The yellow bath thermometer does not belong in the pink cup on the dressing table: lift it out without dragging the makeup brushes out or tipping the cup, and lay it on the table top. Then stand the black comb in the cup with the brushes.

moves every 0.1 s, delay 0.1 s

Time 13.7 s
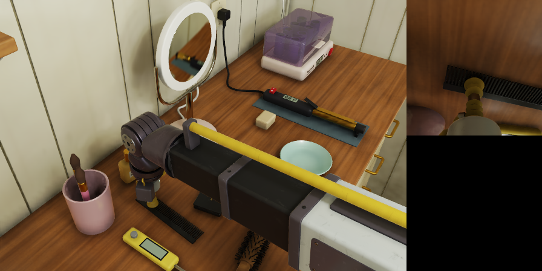C541 R472663385500600500598500480040e490612368

hold
hold
hold
hold
R500495500
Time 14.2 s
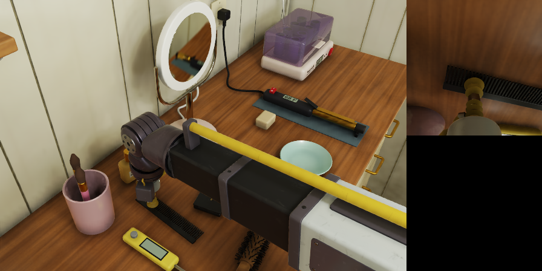C541 R472664385500600500598500480000e490612368

R499485500501500501500
R498474499503499505500
R495468498505498509500
R494464497508497513500
R492462496510497515500
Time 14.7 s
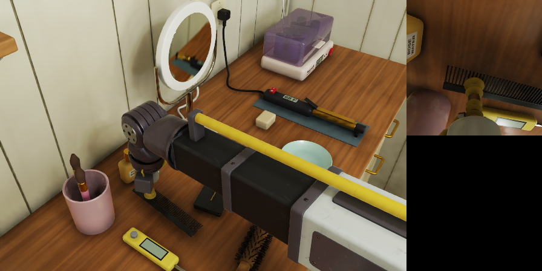C541 R471654385493600504598507482000e492604366

R492460496510497517500
R491461496510497517500
R491461497511497516500
R491461496511497516500
R491461496511497516500
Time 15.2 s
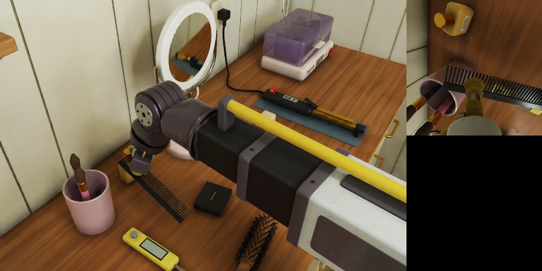C541 R466634383466592521593537491000e501590356

R491460496511498516500
R491461496512498516500
R490461496512498516500
R490462496512498516500
R489463496511498516500
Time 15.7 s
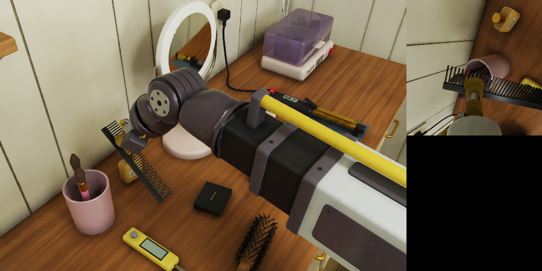C541 R461614381441572536579562505000e508581347

R489466497511498516500
R488467497511499517500
R488468497512500517500
R487471497512500516500
R486475497511500516500
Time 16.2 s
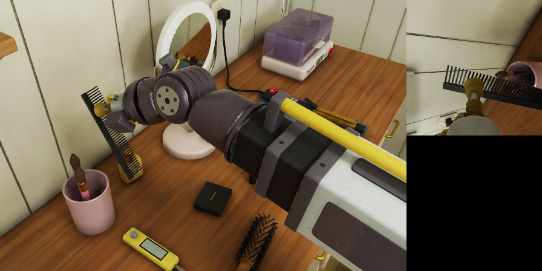C541 R455596379423544547558579521000e511577340

R485479497511501516500
R485483497511502516500
R484489498510503515500
R485496499508503513500
R488500499506503510500
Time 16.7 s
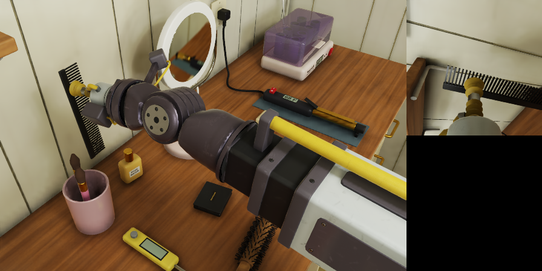C541 R448585378417511554536586537000e508582336

R493501500503502505500
R497500499501501502500
hold
hold
hold
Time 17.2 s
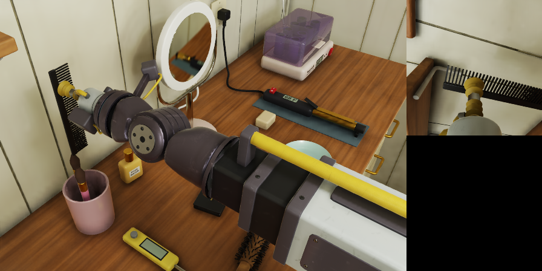C541 R444585377418500557528587541000e504586335

R500506501
R500514500500501500500
R500525500500502500500
R500535500500502500500
R500545501500503500500
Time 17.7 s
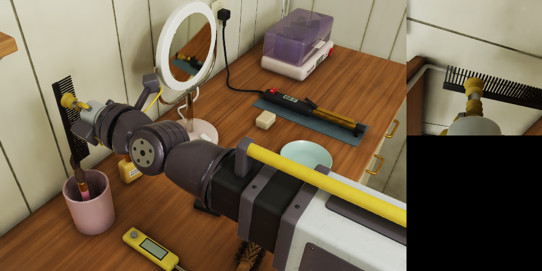C541 R444593377419500559529587541000e504591335

R500551501500503500500
R501553501
R501550500500502499500
R500543500
R500534500
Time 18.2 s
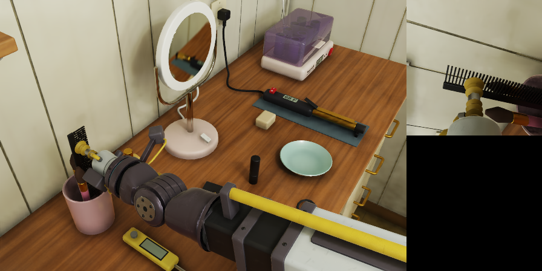C541 R444618377422500562531586540000e503612334

R500525500
R500518500499499500500
R500512500
R500508500500498500500
R500504500
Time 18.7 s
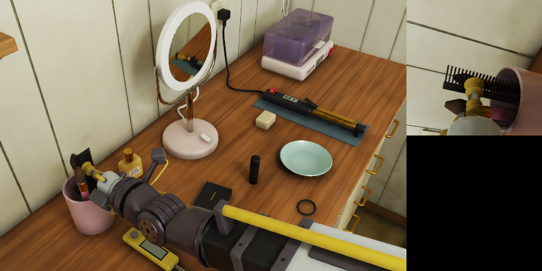C541 R444629377421500561531587539000e502622334

R500503500
hold
hold
hold
R500500500500500500530
hold
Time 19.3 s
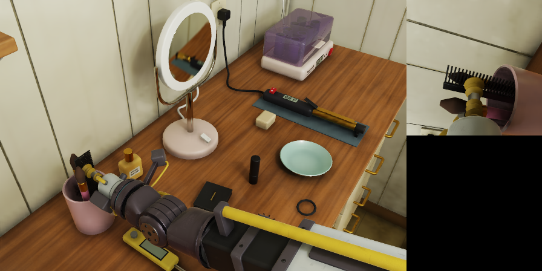C541 R444630377420500560530587540000e503623335

hold
hold
hold
hold
hold
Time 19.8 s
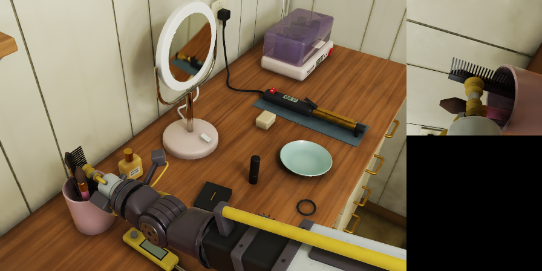C541 R444630377420500560530587540040e503623335

R501499500
R505499498
R511499495
R518497491
R525494488
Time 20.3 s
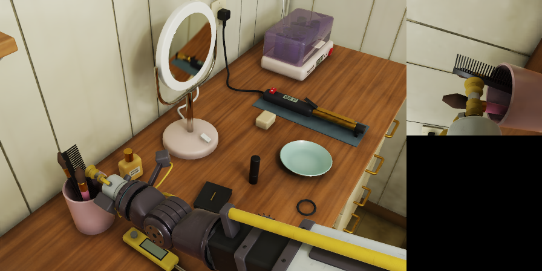C541 R447630376420500560530587540040e505623334

R530489485
R530484483
R522485487
R511492494
hold
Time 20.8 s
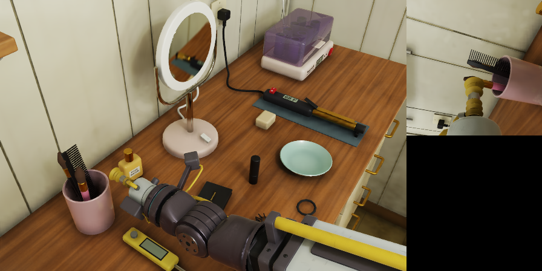C541 R460624369420500560530587540040e518617326

hold
hold
hold
hold
hold
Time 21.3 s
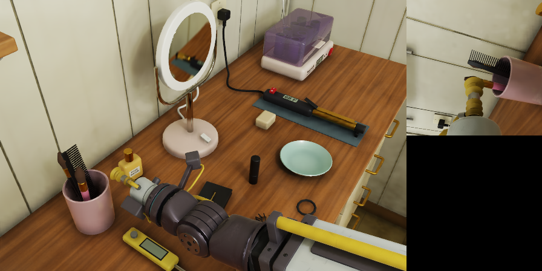C541 R460624369420500560530587540040e518617326

hold
hold
hold
hold
hold
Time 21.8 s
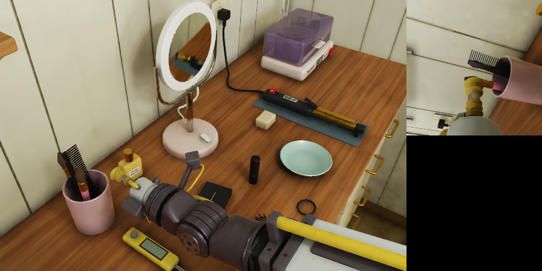C541 R460624369420500560530587540040e518617326

done
